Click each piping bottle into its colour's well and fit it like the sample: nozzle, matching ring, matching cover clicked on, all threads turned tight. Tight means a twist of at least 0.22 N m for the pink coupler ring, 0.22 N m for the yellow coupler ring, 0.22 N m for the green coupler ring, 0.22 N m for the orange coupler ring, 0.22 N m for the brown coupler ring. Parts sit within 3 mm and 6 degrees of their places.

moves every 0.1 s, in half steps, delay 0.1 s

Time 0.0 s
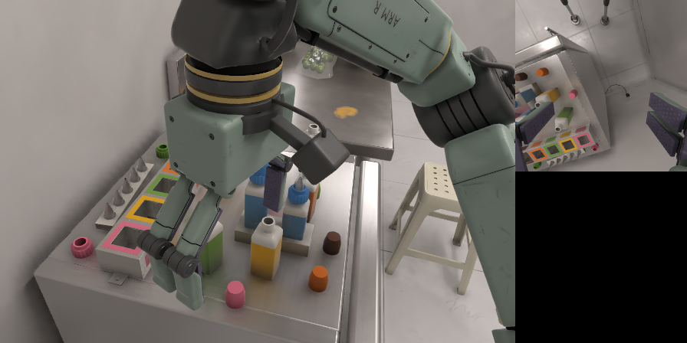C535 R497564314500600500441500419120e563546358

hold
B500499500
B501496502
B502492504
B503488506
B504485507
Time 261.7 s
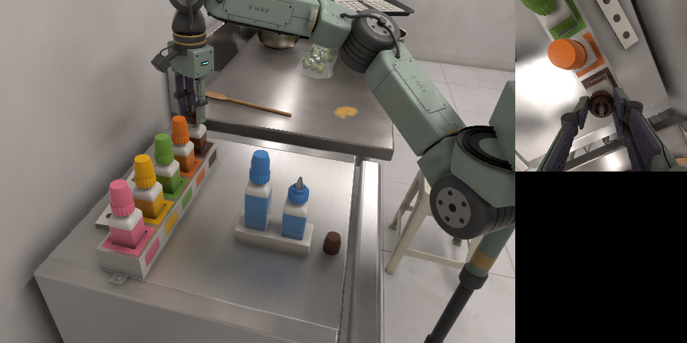C535 R471598443500600500443500582034e559558447

R500504500500606500500e501504503
R501504503500606500500
R502504501500606500500e501504503
R502504501500608500500e498506503
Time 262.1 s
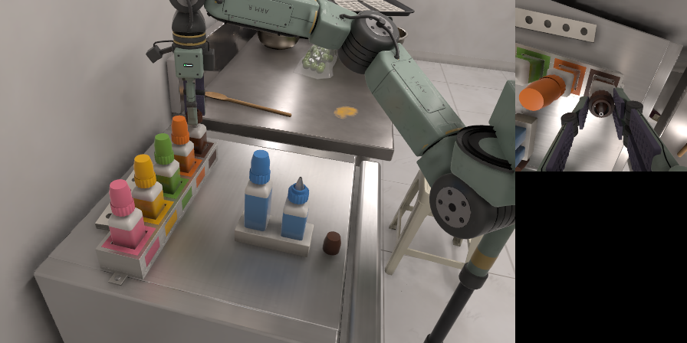C535 R471598443500600500518500598034e559557447

R502504501500608500500
R502502501500606500500e499504502
R502502501500604500500
R502502501498604499500
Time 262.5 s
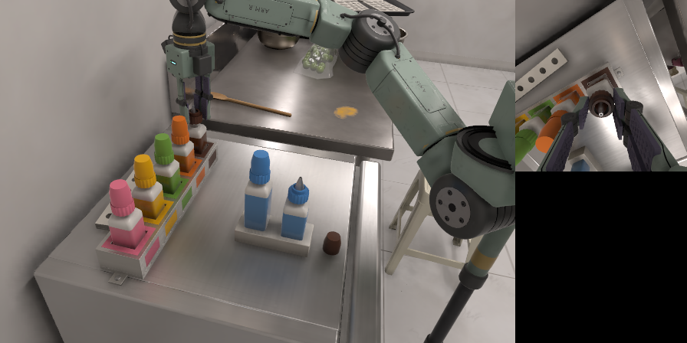C535 R471598443500600500582500557034e559558447

R502502501500608500500e498504503
R502502501500606500500
R502502501500604500500e500498500
R502502501500600500500e498508503
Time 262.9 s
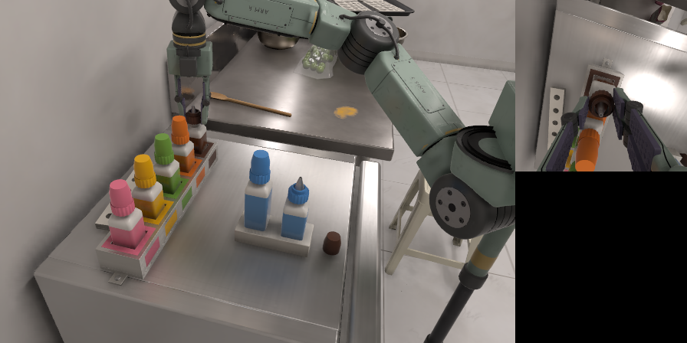C535 R471598443500600500598500482034e559557447

R502502501500564500500
hold
R500502500500504500500
hold
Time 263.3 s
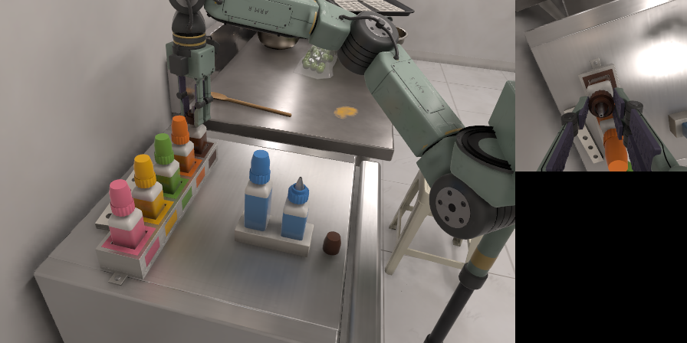C535 R471598443500600500585500447034e558558447

R502502501500500500510
R502502501500494500500
R500502500500482500500
R499500497500448500500
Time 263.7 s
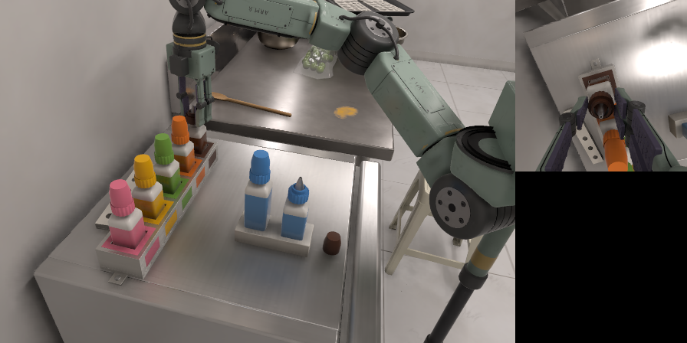C535 R471598444500600500587500450044e558559448

R499500497500412500500
R500502500500398500500
R500500500500392500500
R500500500500390500500
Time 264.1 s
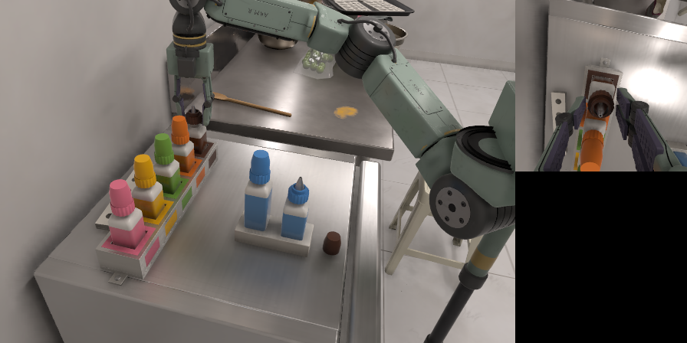C535 R471598443500600500599500511044e558562449

R500500500500392500500
R500502500500394500500
R500500500500392500500
R500500500500392500500
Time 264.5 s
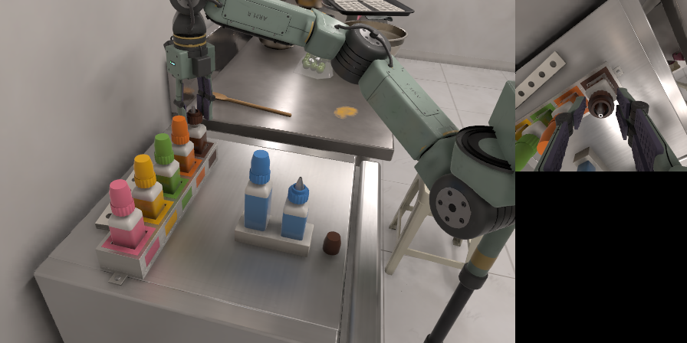C535 R471598443500600500560500580044e556566450

R500500500500392500500
R500500500500392500500
R500500500500392500500
R500500500500392500500e501496498
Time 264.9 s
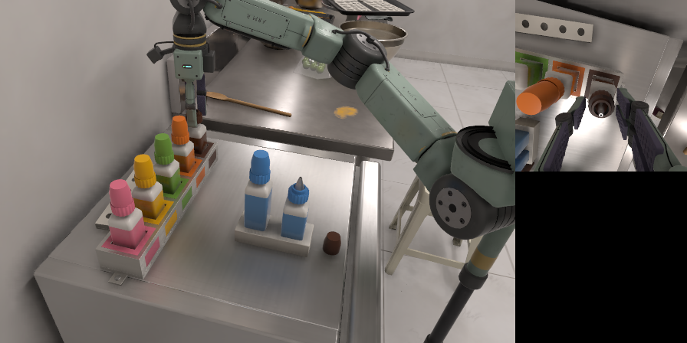C535 R471598443500600500484500599044e555569451

R500500500500392500500
R500500500500392500500
R500502500500394500500
R500500500500394500500e503492499
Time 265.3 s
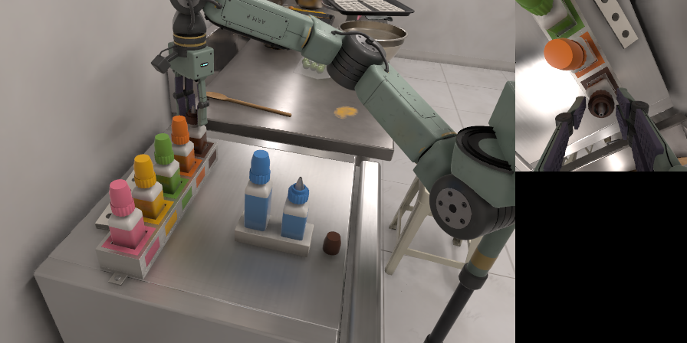C535 R471598443500600500417500556044e555569451

R500500500500394500500
R500498500500392500500
R500502500500390500500
R500500500500392500500e507488497
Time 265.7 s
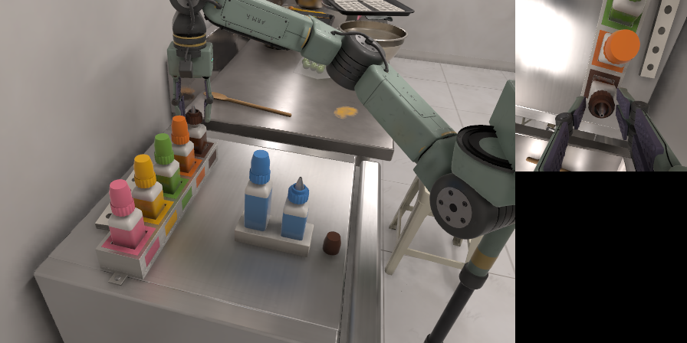C535 R471598443500600500402500479044e555569451

R500500500500392500500
R500498500500394500500
R500502500500402500484
R500500500500446500500
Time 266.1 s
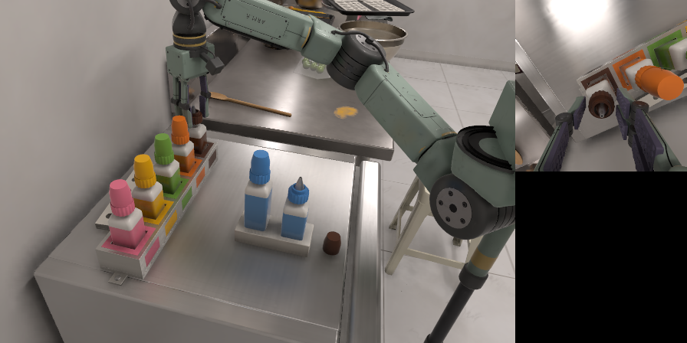C535 R471598443500600500447500415044e555569451

R500500500500498500500
R500500500500552500500
R500500500500588500500
R500500500500604500500
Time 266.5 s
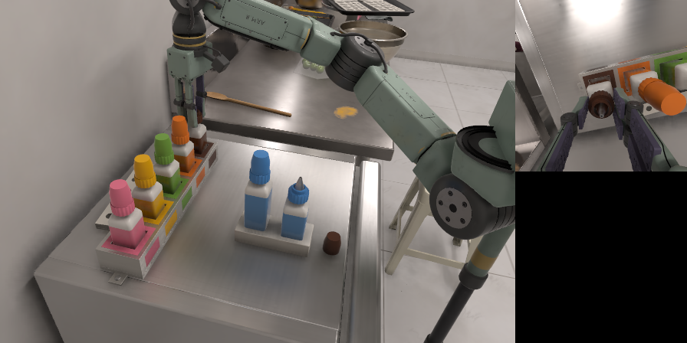C535 R471598443500600500438500421034e555568450

R500500500500608500492
R500500500500608500500
R500500500500608500500e508480495
R500500500500610500500
